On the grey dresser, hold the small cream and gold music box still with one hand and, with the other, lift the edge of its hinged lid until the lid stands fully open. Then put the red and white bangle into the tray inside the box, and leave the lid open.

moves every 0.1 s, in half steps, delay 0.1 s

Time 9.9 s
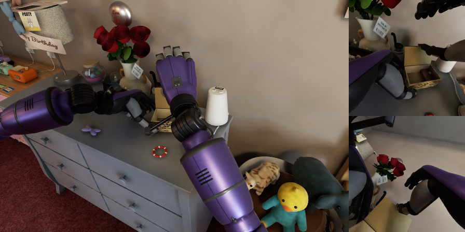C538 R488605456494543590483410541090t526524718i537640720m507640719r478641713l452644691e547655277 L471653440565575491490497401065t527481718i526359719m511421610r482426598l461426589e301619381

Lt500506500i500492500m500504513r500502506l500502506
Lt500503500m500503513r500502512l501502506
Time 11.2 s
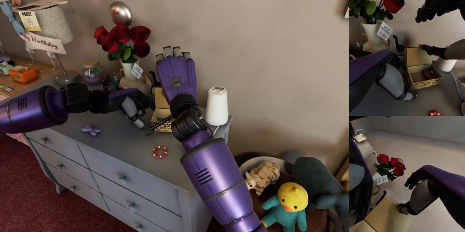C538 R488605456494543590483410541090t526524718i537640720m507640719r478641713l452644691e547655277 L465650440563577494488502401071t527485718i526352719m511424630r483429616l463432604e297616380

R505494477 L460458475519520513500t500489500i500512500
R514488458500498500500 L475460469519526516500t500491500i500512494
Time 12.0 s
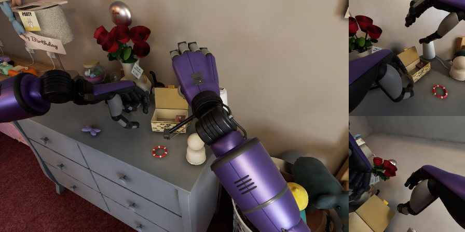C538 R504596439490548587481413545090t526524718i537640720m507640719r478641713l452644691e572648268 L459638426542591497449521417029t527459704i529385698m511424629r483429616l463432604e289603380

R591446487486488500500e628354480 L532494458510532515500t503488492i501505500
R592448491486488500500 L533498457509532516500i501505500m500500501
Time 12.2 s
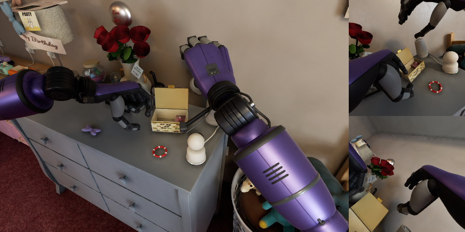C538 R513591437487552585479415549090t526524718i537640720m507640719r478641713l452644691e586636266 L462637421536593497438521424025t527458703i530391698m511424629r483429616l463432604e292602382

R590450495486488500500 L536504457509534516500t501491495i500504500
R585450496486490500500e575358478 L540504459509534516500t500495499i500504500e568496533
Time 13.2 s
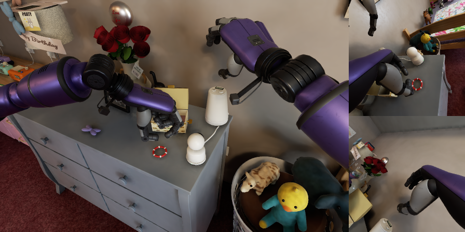C538 R535580436479561577474421556090t526524718i537640720m507640719r478641713l452644691e611598258 L481645401502600499403502478006t529442695i531397697m511424628r483430614l463431603e325598397

L510502490t500495498i501505498m499500495r500499496l500499496
R495500496 Lt500499500i501499500m499500501r500500501l500500501
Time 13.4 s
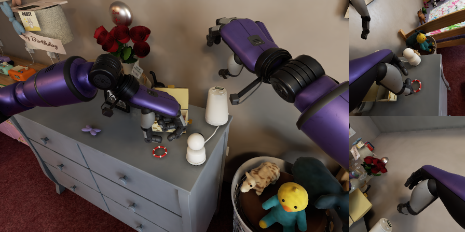C538 R536580436480561577474421556090t526524718i537640720m507640719r478641713l452644691e611598258 L483646400499600501401499483004t529440695i531397697m511424629r483429614l463431603e331598398

L496498498499500498500l501501502
L496498498499500498500t500502502l500501503
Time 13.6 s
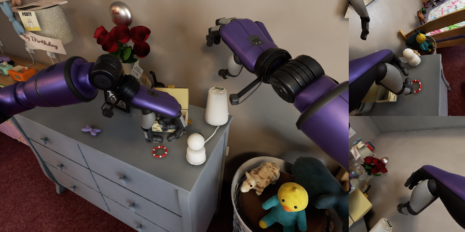C538 R535580436480561577474421556090t526524718i537640720m507640719r478641713l452644691e611598258 L483646400500600501402500483001t529439694i532398697m511424627r483429614l463431603e331598398

Ll500500501
L499498498
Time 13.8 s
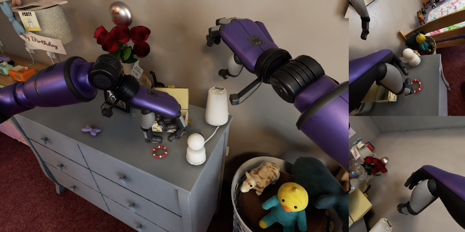C538 R536580436480561577474421556090t526524718i537640720m507640719r478641713l452644691e611598258 L483646400500600500401500483004t529440696i532396698m510424630r483430616l463432604e331598398

Ll501500500
R495498496
hold
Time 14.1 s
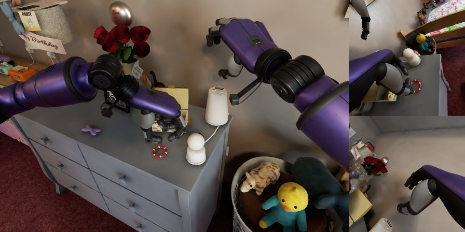C538 R536580436480561577474421556090t526524718i537640720m507640719r478641713l452644691e611598257 L483646400500600500402500483005t529440696i532396698m510424630r483430616l463432604e330598398

hold
hold
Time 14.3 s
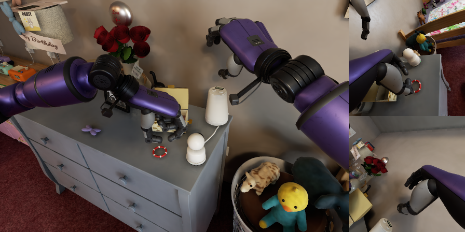C538 R535580436480561577474421556090t526524718i537640720m507640719r478641713l452644691e611598258 L483646400500600500402500483005t529440696i532396698m510424630r483430616l463432604e330598398

R497500495 L500524497
L502548499e508522497
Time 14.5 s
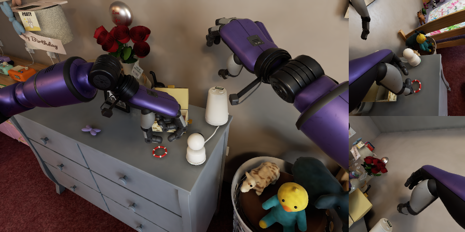C538 R535580436480561577474421556090t526524718i537640720m507640719r478641713l452644691e611598258 L483646400500600500402500483005t529440696i532396698m510424630r483430616l463432604e330598398

L499558498
L498546501
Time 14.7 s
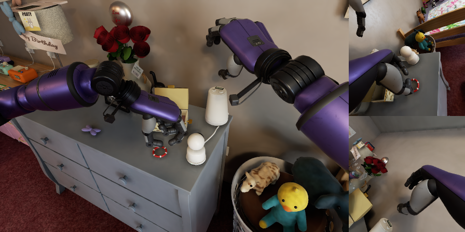C538 R535580436480561577474421556090t526524718i537640720m507640719r478641713l452644691e611599257 L483653400500600500401500483005t529440696i532396698m510424630r483430616l463432604e330600397

R495496496 L499538498
L499530498
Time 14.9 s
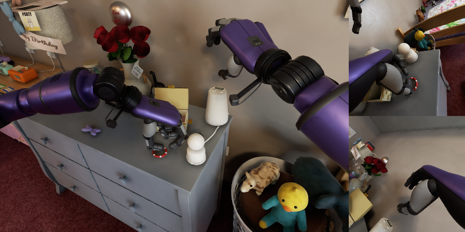C538 R535580436479561577474421556090t526524718i537640720m507640719r478641713l452644691e611599257 L483657400500600500401500483005t529440696i532396698m510424630r483430616l463432604e329602397

L499516498
hold
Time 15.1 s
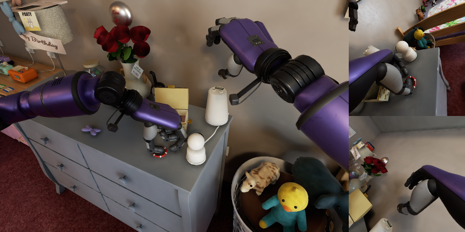C538 R535580436480561577474421556090t526524718i537640720m507640719r478641713l452644691e611598257 L483660400500600500402500483004t529440696i532396697m510424630r483430616l463432604e329604396

hold
Lt500496500i499502502
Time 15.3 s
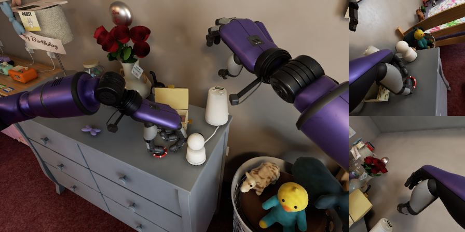C538 R535580436480561577474421556090t526524718i537640720m507640719r478641713l452644691e611598257 L483660400501600500402501483004t529440696i532396697m510424630r483430616l463432604e329604396

Lt500495500i500503501
Lt500495500i499503501
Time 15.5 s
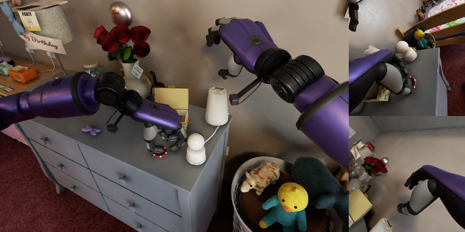C538 R535580436480561577474421556090t526524718i537640720m507640719r478641713l452644691e611598257 L483660400501600500402501483002t529438696i531397697m510424630r483430616l463432604e329604396

Lt500496500i500504501
Li500504501
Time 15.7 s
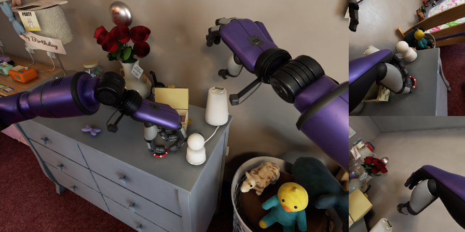C538 R535580436480561577474421556090t526524718i537640720m507640719r478641713l452644691e611598257 L483660400501600500402501483000t530435696i531398697m510424630r483430616l463432604e329604396

Lt500497500i500504501m500499500
Lt500497500i500505500
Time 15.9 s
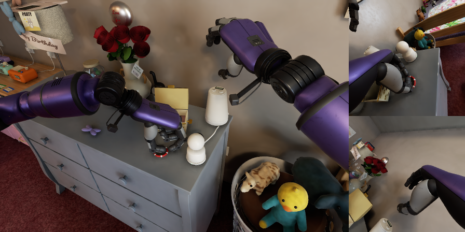C538 R535580436480561577474421556090t526524718i537640720m507640719r478641713l452644691e611598257 L483660400501600500402501483000t530434696i532400698m510424630r483430616l463432604e329604396

Lt500496500i500505500
Lt500496499i500505500m500500501
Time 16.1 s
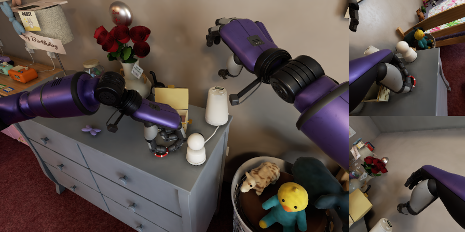C538 R535580436480561577474421556090t526524718i537640720m507640719r478641713l452644691e611598257 L483660400501600500402501483000t530432696i532403698m511424629r483430616l463432604e329604396

Lt500500499i499500500
Lt500498498i500501499m500500499r500500498l500500499
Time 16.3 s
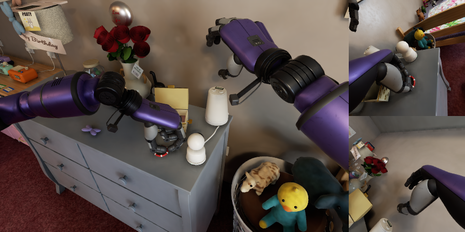C538 R535580436480561577474421556090t526524718i537640720m507640719r478641713l452644691e611598257 L483660400501600500402501483000t530431696i532404698m511424629r483430616l463432604e329604396

Lt500496497i500503498m500500495r500500495l500500495
Lt501494498i501505499m500501494r500500495l501499495
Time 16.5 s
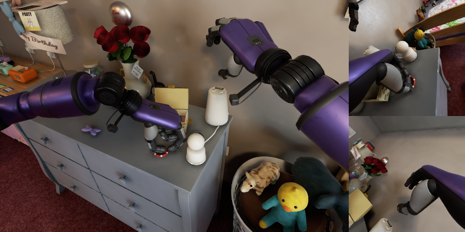C538 R535580436480561577474421556090t526524718i537640720m507640719r478641713l452644691e611598257 L483660400501600500402501483000t530431696i532403697m511424629r483430615l463432604e329604396

Lm500500494r500500495l502499496
Lm500500494r500500495l501499496
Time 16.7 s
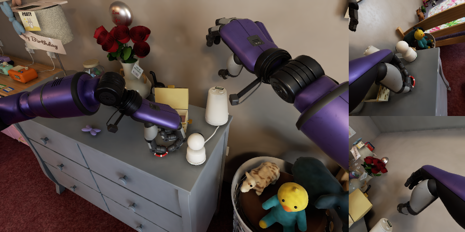C538 R535580436480561577474421556090t526524718i537640720m507640719r478641713l452644691e611598257 L483660400501600500402501483000t530431696i532404697m511425624r483430611l463431600e329604396

Lm500500494r500499495l501499496
Lm500500495r499499495l500499496
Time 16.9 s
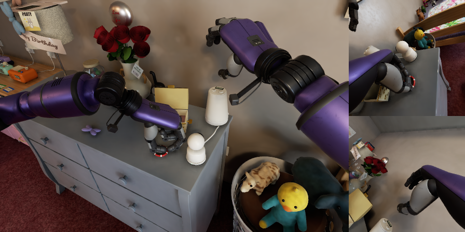C538 R535580436480561577474421556090t526524718i537640720m507640719r478641713l452644691e611598257 L483660400501600500402501483000t530431696i532404697m511424621r483430608l463430597e329604396

L498502497m500500495r499499495l500499496
L498492497m500500495r499499495l500499496
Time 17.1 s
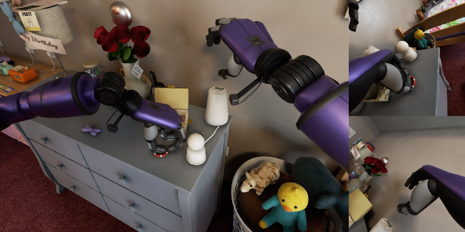C538 R535580436480561577474421556090t526524718i537640720m507640719r478641713l452644691e611598257 L483660400501600500402501483000t530431696i532404697m511424617r483429605l463429595e329604396

L498478497m500499495r500499495l500499496
L500462500
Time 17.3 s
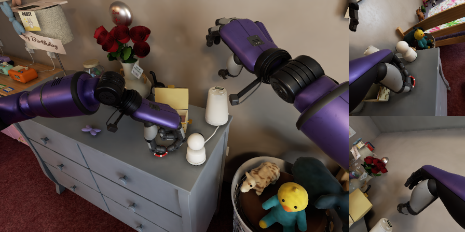C538 R535580436480561577474421556090t526524718i537640720m507640719r478641713l452644691e611598257 L483659400500600500402500483000t530431696i532405697m511424614r483429602l462429592e329604396

L500452503503500500500i500503498m500498497r500498497l500498498
L501440512507500500500
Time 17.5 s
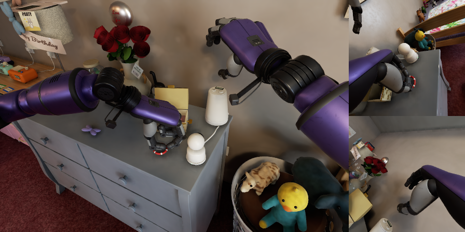C538 R535580436480561577474421556090t526524718i537640720m507640719r478641713l452644691e611598258 L483655400501600500402501483000t530431696i532405697m511423612r483428600l462428590e329602397

L505430524513498498500
L508428543520498498500t500495497m500499499r499497499
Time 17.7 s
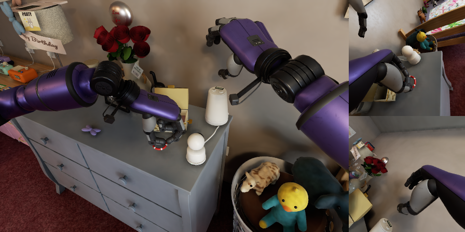C538 R535580436480561577474421556090t526524718i537640720m507640719r478641713l452644691e611598258 L483648403501600504402502482000t530431696i532405697m511422610r483427599l462427590e329600397

L509438557529498496500e519472509
L510454566533498494500
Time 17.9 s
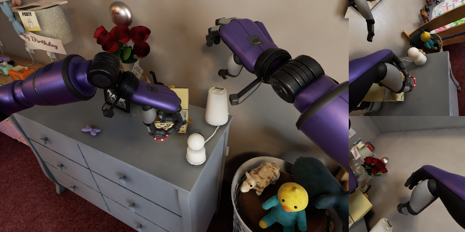C538 R535580436480561577474421556090t526524718i537640720m507640719r478641713l452644691e611598258 L484641409502599513402505482000t530431696i532405697m511421610r483426598l461426589e330596398

L511470568534498493500
L510484569534498493500
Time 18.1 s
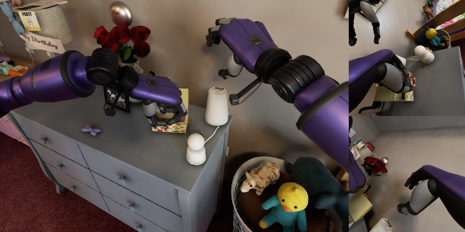C538 R535580436480561577474421556090t526524718i537640720m507640719r478641713l452644691e611598257 L486636417504597524402509481000t530431696i532405697m511421610r482425598l461426589e331593399

L510494566536498492500
L509500557533498491500
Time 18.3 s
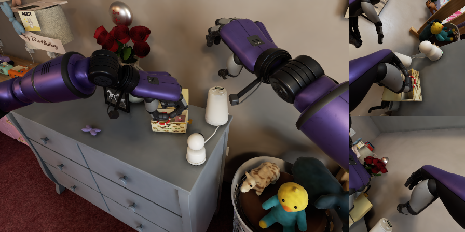C538 R535580436480561577474421556090t526524718i537640720m507640719r478641713l452644691e611598257 L487635425506593536403513482000t530431696i532405697m511421610r482425598l461426589e331593399

L506504547529498492500
L504506537523500494500
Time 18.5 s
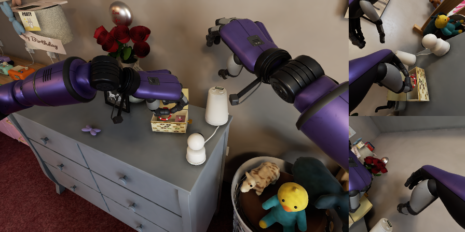C538 R535580436480561577474421556090t526524718i537640720m507640719r478641713l452644691e611598257 L488635432508589546403518483000t530431696i532405697m511421610r482425598l461426589e330595398

L503506525517500496500
L501502512
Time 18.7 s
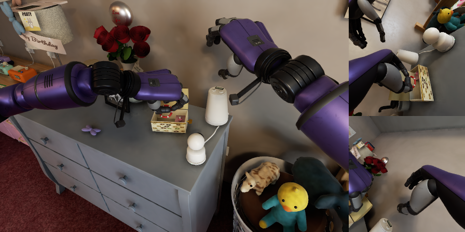C538 R535580436480561577474421556090t526524718i537640720m507640719r478641713l452644691e611598257 L489635437509585552403520484000t530431696i532405697m511421610r482425598l461426589e329597398

hold
hold
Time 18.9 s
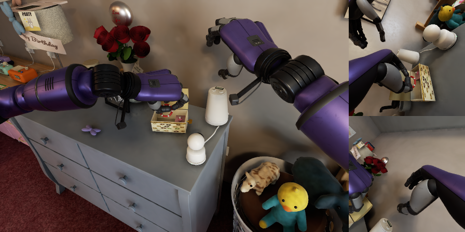C538 R535580436480561577474421556090t526524718i537640720m507640719r478641713l452644691e611598257 L489635438510584554404521484000t530431696i532405697m511421610r482425598l461426589e329598397

hold
L497520507e507510500
